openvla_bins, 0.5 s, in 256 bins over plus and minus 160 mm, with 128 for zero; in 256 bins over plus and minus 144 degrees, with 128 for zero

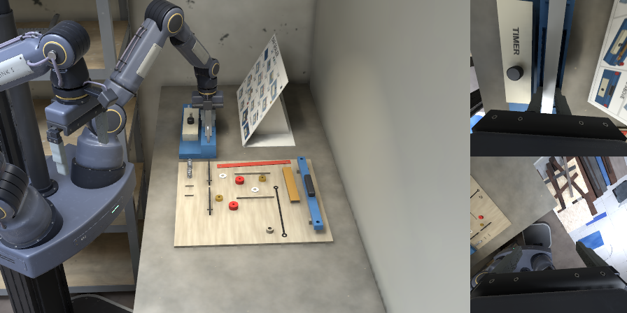R -294 -8 1106, -1 83 56, -45 50 -74, 110. L -97 -123 2066, 0 82 57, 100 -2 3, 23. Base. Camera 1138, 0 -83 -56

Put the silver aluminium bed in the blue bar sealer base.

128 128 128 128 128 128 255 128 129 128 128 128 128 89 128 128 128
